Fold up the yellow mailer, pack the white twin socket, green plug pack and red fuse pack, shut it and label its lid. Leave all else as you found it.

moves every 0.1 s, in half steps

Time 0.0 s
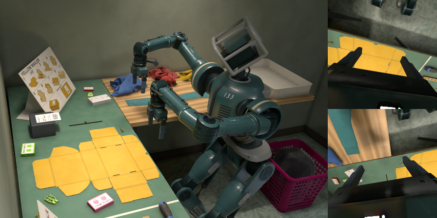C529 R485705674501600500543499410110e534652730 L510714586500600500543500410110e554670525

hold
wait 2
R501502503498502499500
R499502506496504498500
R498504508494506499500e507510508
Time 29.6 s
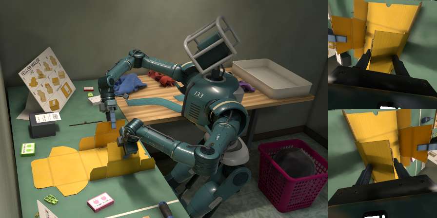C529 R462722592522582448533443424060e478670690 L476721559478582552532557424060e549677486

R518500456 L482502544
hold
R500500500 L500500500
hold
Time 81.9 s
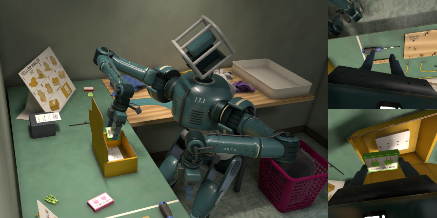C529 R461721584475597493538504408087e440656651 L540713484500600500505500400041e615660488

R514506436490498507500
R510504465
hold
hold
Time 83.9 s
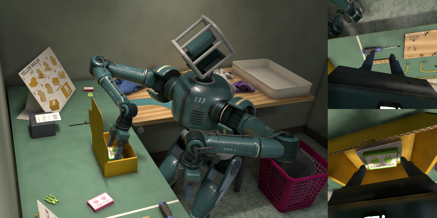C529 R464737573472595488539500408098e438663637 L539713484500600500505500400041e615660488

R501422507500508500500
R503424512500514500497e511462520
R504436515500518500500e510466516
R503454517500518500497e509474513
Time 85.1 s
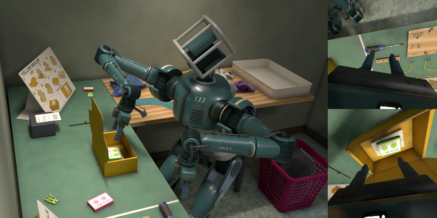C529 R465721584470595493520500402083e443653649 L535713488500600500500500400041e612660489

B472496446
B468496439
B467496437
B469496440
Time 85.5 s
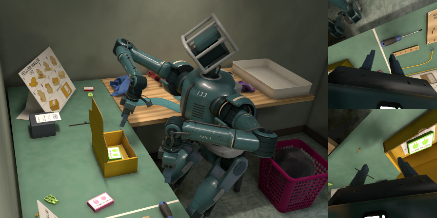C529 R471720615469595499502499400083e461653681 L522712507500600500481500402041e598660493

B474497449
B481498461
B489499478
R499500497
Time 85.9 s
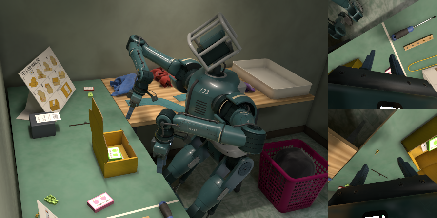C529 R477720630469595502492499400083e476653700 L517712518500600500471500404041e589660496

hold
hold
hold
hold
hold
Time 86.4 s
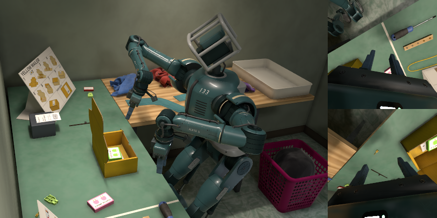C529 R476720629469595502492500400083e475653699 L517713517500600500472500404041e589660496

R481506531500510500500
R462510564500520500500
R451514583500524500500
R448516590500526500500
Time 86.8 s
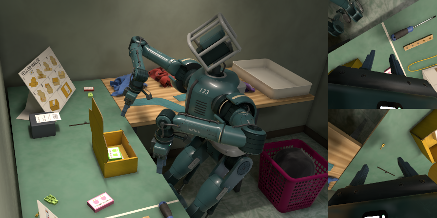C529 R470722640470595506480499402083e479658711 L516713517500600500472500404041e589660496

R448514590500528500500e543534575
R447514592502528501500
R446514590502528501500
R448516590500528500500
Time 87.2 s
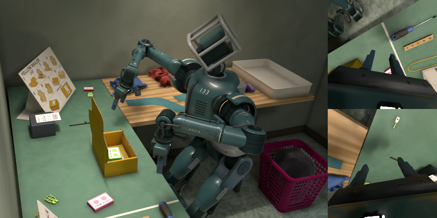C529 R458726660472595512460500408083e489667727 L517713517500600500472500404041e589660496

R448514589500528500500
R449514587502528501500
R447514586502526501500
R447514588502526501500
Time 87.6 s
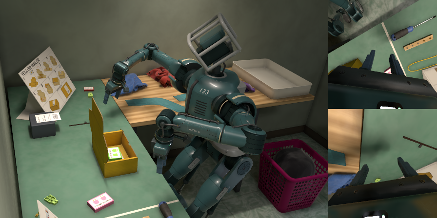C529 R446729679475595518442500419083e497674735 L517713517500600500472500404041e589660496

R448514589500528500500
R448514589500528500500
R448514589502526501500
R448514589502526501500
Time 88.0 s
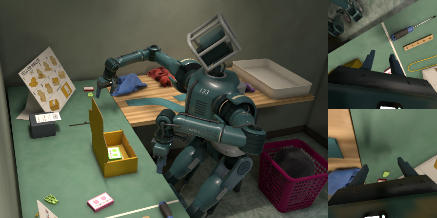C529 R434732699480595523426500433083e501677738 L517713517500600500472500404041e589660496

R449514587500528500500
R447514586500528500500
R447514586502526501500e486488487
R447512586501526503500
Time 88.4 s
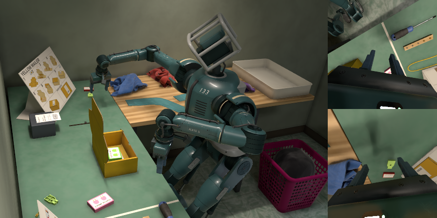C529 R423735718485595526414501449083e499676737 L516712517500600500472500404041e589660496

R447512588501526503500
R448514584500526500500
R450514580500526500500
R452512577502524501500
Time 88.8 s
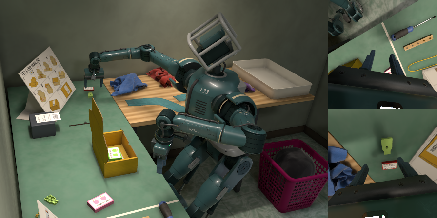C529 R412738738491595529405501468083e491675730 L517713517500600500472500404041e589660496

R460510563502520501500
R469506543501514503500
R484504521
R493502506500502500500
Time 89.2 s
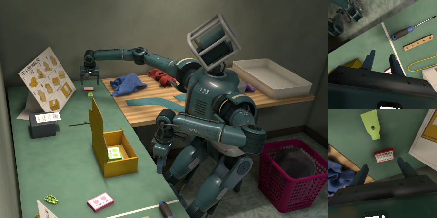C529 R405740748494595530402500479083e483676721 L516713517500600500472500404041e589660496

hold
hold
hold
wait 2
R499498497
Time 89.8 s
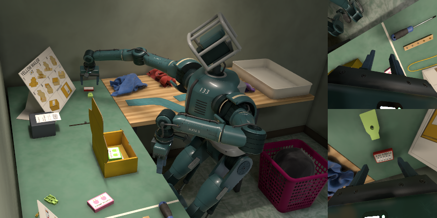C529 R405740748494595530402500479083e482677720 L517713517500600500472500404041e589660496

hold
hold
hold
R496522500
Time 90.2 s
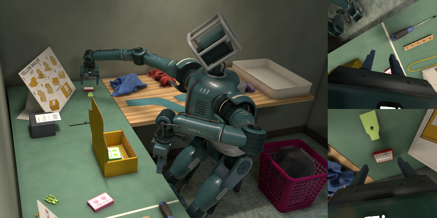C529 R405740748494595530402500479083e482677720 L517713517500600500472500404041e589660496

R491542500500500500497
R494544499
R498532499
R500516500500500500497
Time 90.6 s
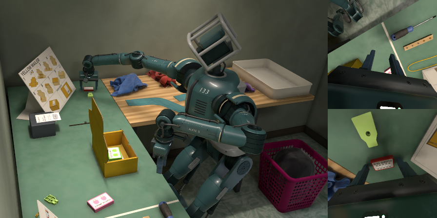C529 R404749748494595530402501479077e479681717 L517713517500600500472500404041e589660496

hold
R500500500500500500497
R500500500
R500500500500500500497
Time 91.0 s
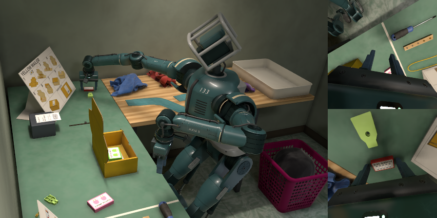C529 R404749748494595530402501479071e479681716 L517713517500600500472500404041e589660496

hold
R500500500500500500497
hold
R500500500500500500497
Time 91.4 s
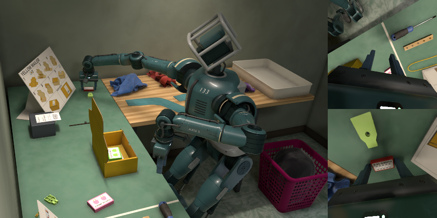C529 R404749748494595530402501479065e479681716 L517713517500600500472500404041e589660496

hold
R500500500500500500497
hold
R500500500500500500497
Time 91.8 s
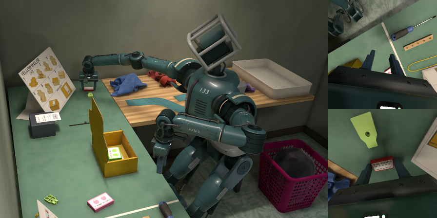C529 R404749748494595530402501479060e479681716 L517713517500600500472500404041e589660496

hold
R500500500500500500497
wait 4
R505468489500496500500
R511438472500492500500e530454540 Le502500501
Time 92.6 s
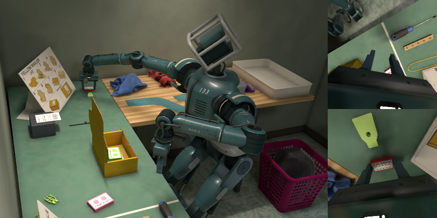C529 R404746747494595530402501478059e480680718 L516713517500600500472500404041e589660496

R520440447499484502500e538458551
R526460424500476500500e544476549
R530474410500472500500e537486539
R533478403500472500500e531492529
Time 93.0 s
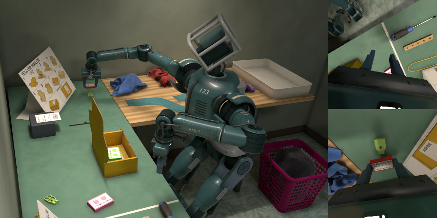C529 R409736732488595529407500462059e489673729 L517713517500600500472500404041e589660496

R535476399500472500500e521500521
R533478399498472499500e514502513
R534478401499472497500e506498505
R535478399501470498500e497492497
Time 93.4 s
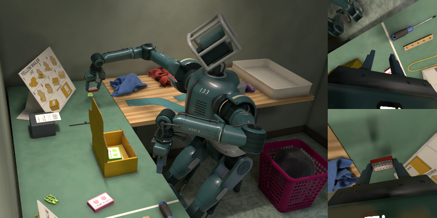C529 R417731710482595526417500444059e493673732 L516712517500600500472500404041e589659496

R533478399500470500500
R533478399498472499500
R535476399498472499500
R535478399501470498500
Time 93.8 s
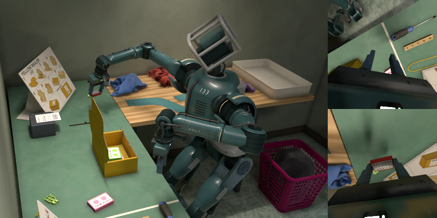C529 R425726688477595521432500427059e491671730 L517713517500600500472500404041e589660496

R535478399501470498500e476476471
R532478400498472499500e474472466
R533476399498472499500e473474463
R535476399500472500500e471476458
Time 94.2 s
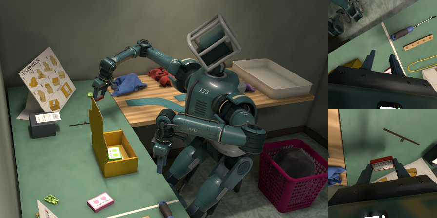C529 R433721666473595516450500413059e485665722 L517712517500600500472500404041e589659496

R535478399500470500500e472472452
R535478399498470499500e473468448
R535478399498470499500
R535482399500472500500
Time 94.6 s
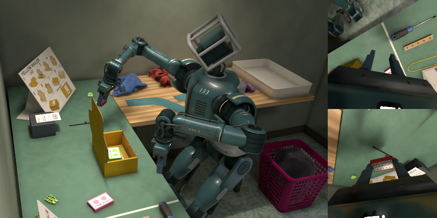C529 R441716644470595509471500404059e479659711 L517712517500600500472500404041e589659496

R536492398500472500500
R537502396498470499500
R536510398498470499500e478486424
R535512399500472500500e481488421
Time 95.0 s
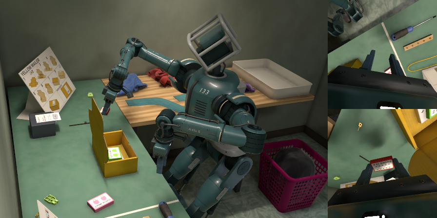C529 R449716621469595503493500400059e473655694 L516713517500600500472500404041e589659496

R536514398500470500500e485494418
R534516397498470499500e488500415
R533514399500472500500e492504417
R536514398499470502500e496506412
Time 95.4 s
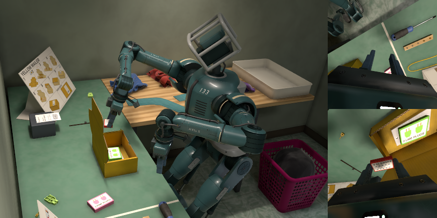C529 R457719598470595496515501401059e470655675 L517713517500600500472500404041e589659496

R534514401499472502500e503506418
R533514405498472499500e505512421
R529512418498476499500e508510433
R520508441500484500500e509506451
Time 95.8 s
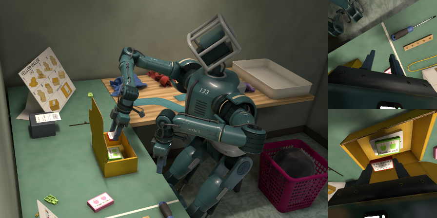C529 R464722578471595489535500406059e471657657 L517713517500600500472500404041e589659496

R512504468500490500500e504508473
hold
hold
hold
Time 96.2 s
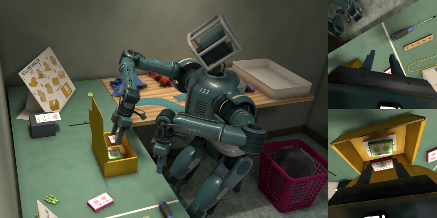C529 R466723574472595488539500408059e472658654 L516713517500600500472500404041e589659496

R499526502
R499552502
R499560502
R500554500
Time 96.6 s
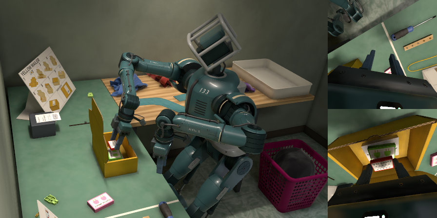C529 R466731574472595488539500408059e471662653 L516713517500600500472500404041e589659496

R500540500
R500526500500500500514e501506494
R500512500
hold
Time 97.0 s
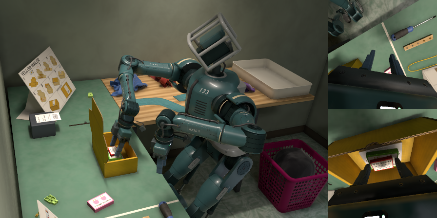C529 R466738574472595488539500408073e471665652 L517713517500600500472500404041e589659496

hold
hold
hold
R499462502 L470488508507508510507
R498428505500498500476 L442476517512514521500
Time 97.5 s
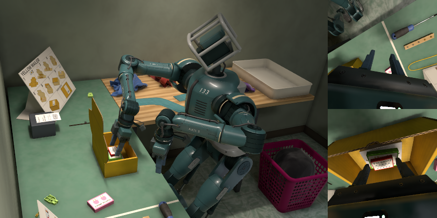C529 R466735574472595488539500408073e471663653 L514712518497600502469501405047e588659497

R495424515500488500500 L431472521515516525500
R493434525503476499500 L428470522515518525500
R486442535503468497500 L426470523514518526500
R483450541503466497500 L428470522514518526500
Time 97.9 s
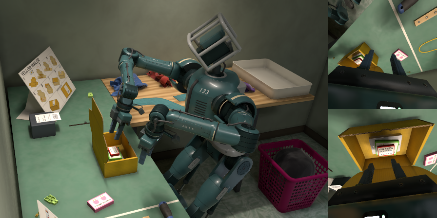C529 R464719579475596485553501415049e470657662 L498705523479597515457505410048e582660497

R484452545503464497500e498484561 L429470520516518527500
R483452547503464497500e501486560 L426470521516518527500
R484454545503464497500e503492556 L426472521514516526500
R484456545503464497500e503496552 L426472521514516526500
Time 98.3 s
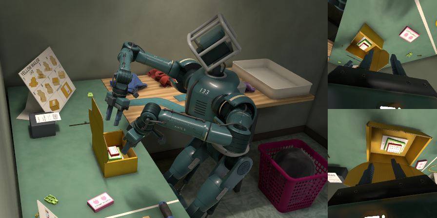C529 R460709589482596481574501433049e470655675 L482698527464588530444505417048e575661498

R480454544503464497500e504496548 L426472521516518527500
R475458541503464497500 L429474520515516525500
R465464537503464497500 L438482516510512518500
R458470534503464497500 L451490511505506509500
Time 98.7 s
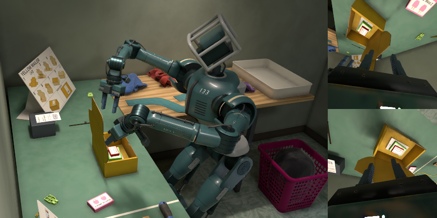C529 R454699598489597479590500456049e471655684 L467693531454577543434502425048e566664501

R450476528503464497500 L473496505503502503500
R441480523503464497500
R439484518503464497500 L500500500
R442484511503464499500
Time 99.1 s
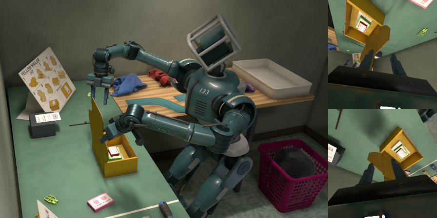C529 R442695603498598479598498482049e470657684 L463692532453576545433502426048e563665502

R449488501502472501500
R459494492502484501500
R477498492502494501500
R493500497
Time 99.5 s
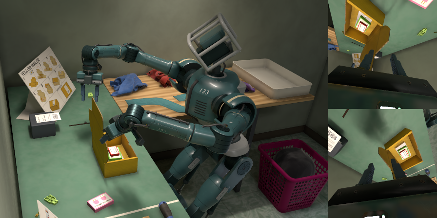C529 R433693603502598480600498496049e470657677 L463692532453576545433502426048e563665502

hold
hold
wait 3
L498500499
hold
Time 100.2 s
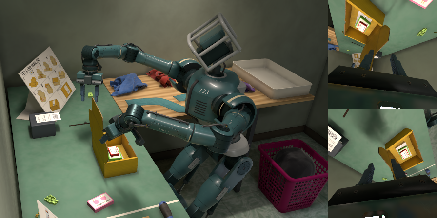C529 R433693603501598480600498496049e470657677 L463692532453576545433502426048e563665502

L500500500
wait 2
R498526499e499504506 L501526498e503506497
R498554499500500500486 L500552496500502500486e507516494
R498562499 L499562497
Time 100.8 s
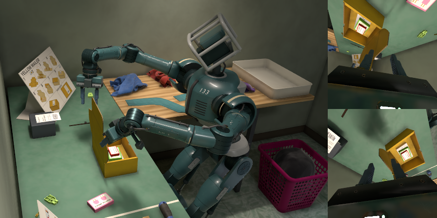C529 R433698603501598480600498496044e469659678 L463698532453576545433502426046e563666502

R500556500500502500469 L500556500500500500467
R501538503 L502538501
R502522501500500500486 L503520499500500500484
R502510501 L503510499
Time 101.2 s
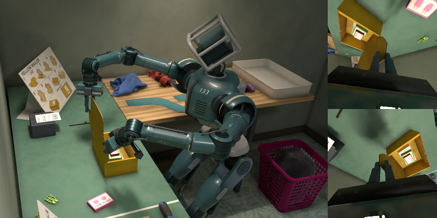C529 R433707603501598480600498495013e468663680 L463706532453576545433502426012e564670501

R504504500500500500493 L504504502500500500487
R512502503500500500494 L512500508
R517502506 L517500510500500500500
R522502506 L519500511
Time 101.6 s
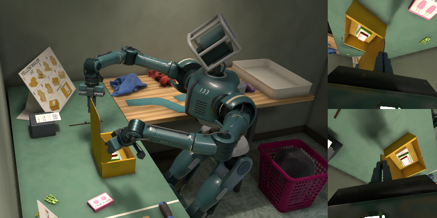C529 R435707603501598480600498496005e468663682 L465707533453576546432502427002e566671500

R523502502500504500500 L518500513498496499500
R522500499500516500495 L515500516498484499500
R519498498500528500500 L510500516498472499500e522478495
R517498497500534500500 L510500516499468497500e519472498
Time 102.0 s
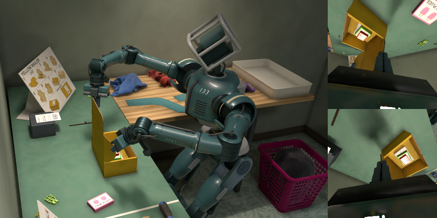C529 R440708604498598480599499485002e469662684 L469707536448576539441502419002e571669498

R516498494500536500500 L509498515498466499500e515470500
R516498494501534498500e503484497 L508500517498466499500
R517498492501534498500 L506498516499464497500
R517498492500534500500 L504498515498466499500
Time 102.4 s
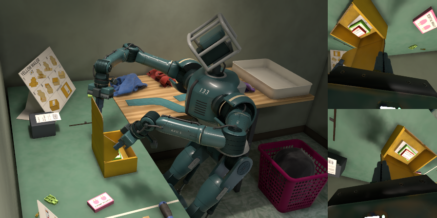C529 R443708603494598482593498462002e470660685 L471707539441576526461502408002e574663499

R515500491500534500500 L503500517498466499500
R513500491500534500500 L503500517498466499500
R514500489500534500500 L502498519498466499500
R514498489502536501500 L501498518498466499500
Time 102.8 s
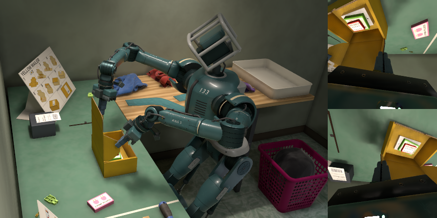C529 R447708601488598485577499436002e470658683 L472707543436577507491501400002e571658501

R514500489502534501500 L501500518500466500500e471474520
R515502487499534502500 L502502519499466502500
R517504488498534505500e505482489 L503502521498466505500
R518504489496534509500 L503504521496466509500
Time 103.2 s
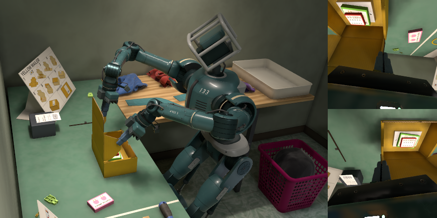C529 R450708598482598488557500418002e470655680 L472707547435575489517500402002e564653505

R517504488494534508500 L502504521496466509500
R515506487495534506500 L500504520498466508500
R514506489494530508500 L501506518498470510500
R517512497492518518500 L509510515494482517500e471498520
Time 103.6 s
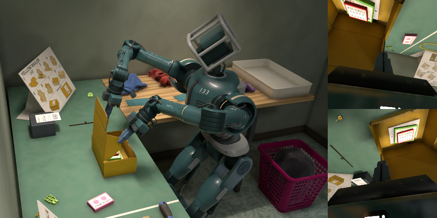C529 R453709596473596490534500406002e471653677 L473708551435569470542500409002e555652511

R520516505488506525500 L517516512488494525500e487504505
R521520507488500530500 L522520510487500529500e486518502
R521524507488500530500 L520522509487500529500e481526502
R519526507488500532500 L520524509487500529500e475532506
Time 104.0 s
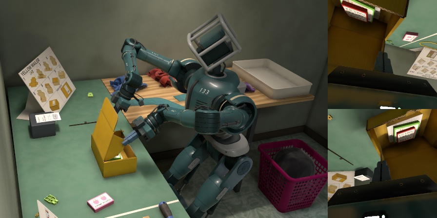C529 R458713597453586482532498405002e471652680 L477712553422551462545502411002e551655512

R516528507488500530500 L517526510487502529500e471536511
R515528507488500530500 L516526509487502529500e468540512
R514526504489500528500 L514524508488502527500e467540515
R508518502494500517500 L508514506493502516500
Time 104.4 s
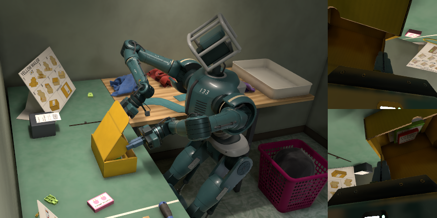C529 R461718599435571474532496406002e471654679 L480718554413528459544504410002e544664515

hold
hold
hold
R500502500502500501520
hold
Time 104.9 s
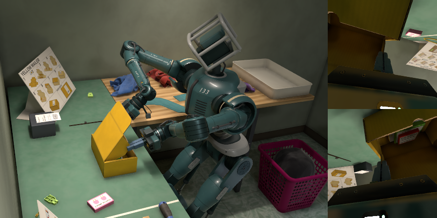C529 R462719599433569473532495406003e470655678 L481718555413526459544504410002e543665515

L499500502
hold
hold
hold
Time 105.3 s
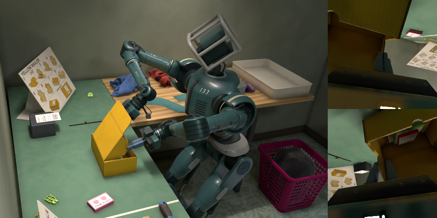C529 R462719599433569474533496406022e470655678 L481718555413526459543504410002e544664515

R508490510500500500538
R522468528
R520462542505492498500
R502478549511480496500e521484580
